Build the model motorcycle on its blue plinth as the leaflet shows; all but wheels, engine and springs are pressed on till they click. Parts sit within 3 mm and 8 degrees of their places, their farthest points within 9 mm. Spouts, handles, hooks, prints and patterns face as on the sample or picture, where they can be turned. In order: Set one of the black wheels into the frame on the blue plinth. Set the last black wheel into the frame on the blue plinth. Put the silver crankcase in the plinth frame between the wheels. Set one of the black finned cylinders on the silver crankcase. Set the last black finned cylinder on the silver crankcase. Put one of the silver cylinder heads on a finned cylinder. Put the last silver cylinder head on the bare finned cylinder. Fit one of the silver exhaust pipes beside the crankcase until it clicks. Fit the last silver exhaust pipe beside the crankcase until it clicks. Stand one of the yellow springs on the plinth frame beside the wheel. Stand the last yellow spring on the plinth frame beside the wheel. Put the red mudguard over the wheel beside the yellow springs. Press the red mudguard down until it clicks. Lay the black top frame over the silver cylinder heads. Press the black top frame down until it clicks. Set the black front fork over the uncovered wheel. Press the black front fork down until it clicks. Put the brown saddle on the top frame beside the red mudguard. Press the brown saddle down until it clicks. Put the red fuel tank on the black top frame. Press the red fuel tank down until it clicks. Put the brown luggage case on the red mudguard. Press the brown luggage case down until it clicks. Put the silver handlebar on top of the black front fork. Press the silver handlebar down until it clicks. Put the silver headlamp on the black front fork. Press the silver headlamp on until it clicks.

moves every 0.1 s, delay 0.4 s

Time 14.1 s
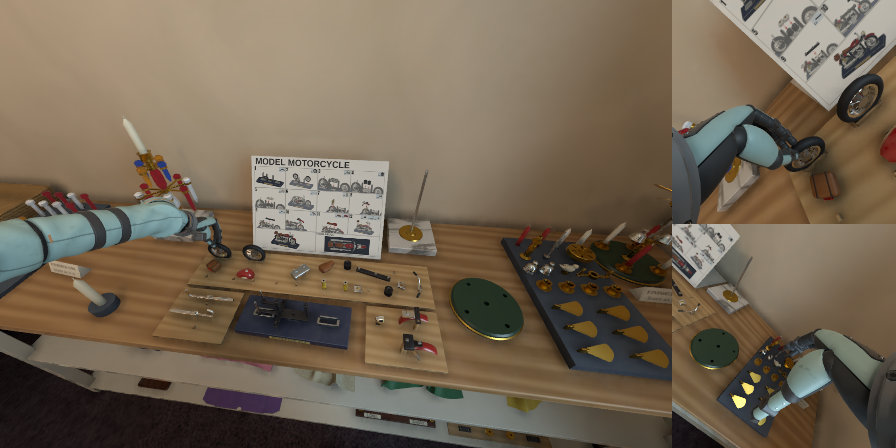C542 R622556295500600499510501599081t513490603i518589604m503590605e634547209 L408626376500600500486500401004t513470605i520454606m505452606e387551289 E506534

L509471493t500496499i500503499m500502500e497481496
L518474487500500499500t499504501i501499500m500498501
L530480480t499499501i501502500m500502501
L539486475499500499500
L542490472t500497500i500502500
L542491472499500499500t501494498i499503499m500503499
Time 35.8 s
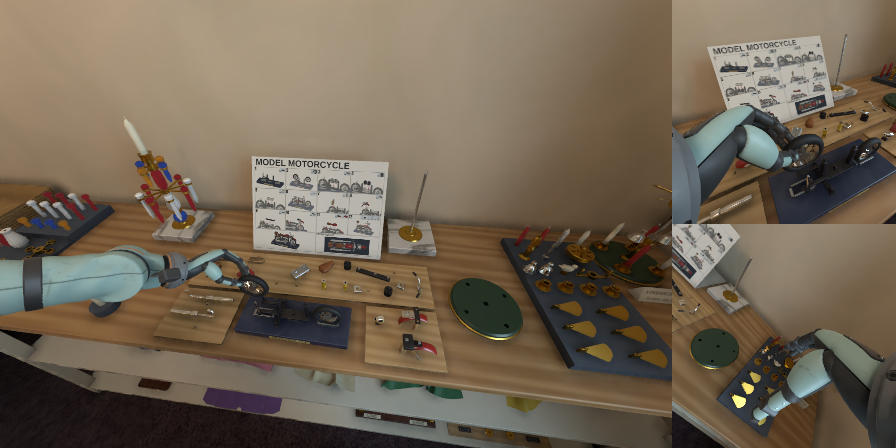C541 R622556295500600500510500599081t513490603i518589604m503590605e634547209 L447609329564576490484501401009t513471604i519449605m505450605e371540263 E506534

hold
hold
L501505499501499500500
Re501499500 L501512499502497500500
L500516499e495533490
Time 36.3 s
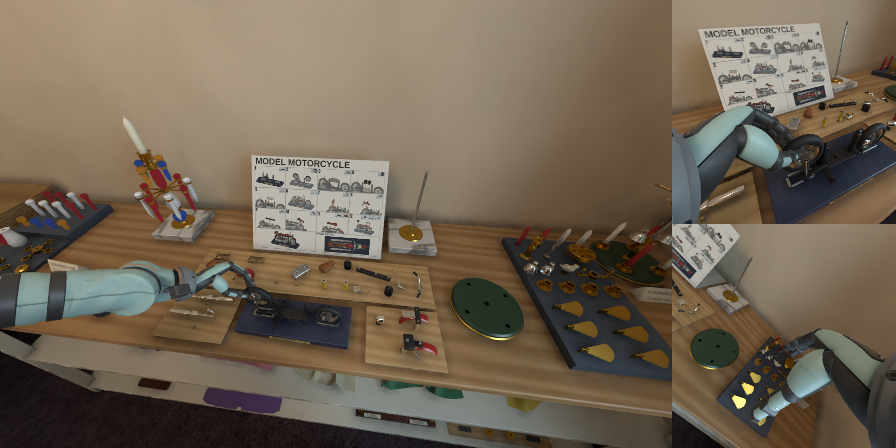C542 R622556295500600499510501599081t513490603i518589604m503590605e634547209 L447617328565575489483501401009t512471604i519450605m506450605e372544266 E506534

L498516499e498523494
Re501501501 L499513498e501515500
L500509499e501510501
L500506500e501507501
L500505500e501506501
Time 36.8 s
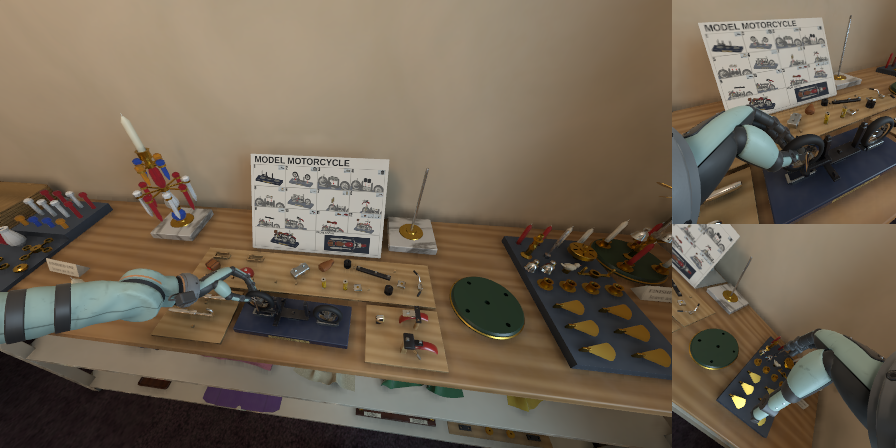C542 R622555295500600499510501599081t513490603i518589604m503590605e634546208 L448623328565576492486502401009t512471604i519450605m506450605e371553263 E506534

L500503499e500504500
Le499501499
Li500506498m499510495
hold
Lt500488497i500504499m499508497
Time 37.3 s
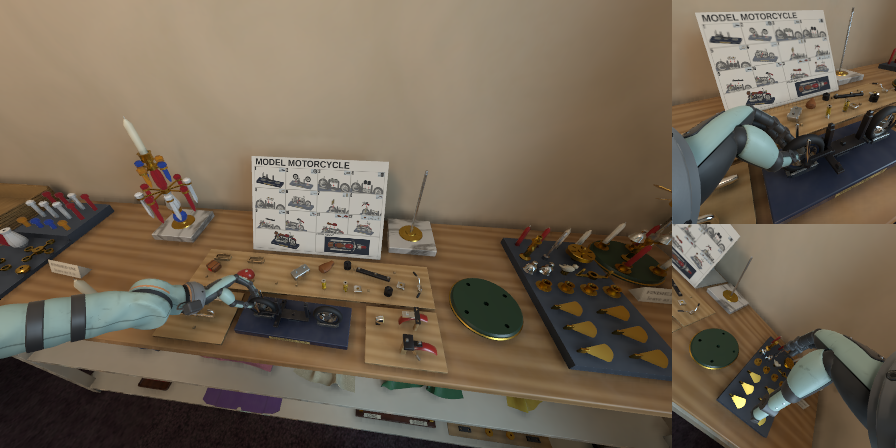C541 R622556295500600499510501599081t513490603i518589604m503590605e634547209 L448628328565576492486502401009t512471604i519450605m506450605e371559263 E506534

Lt500496499i499501500m500502499
Lt500501500i499499500m500499500
Li499499500m500499500
Lt500502500i500498500m500498500
Lt500502500i500497500m500497500
hold
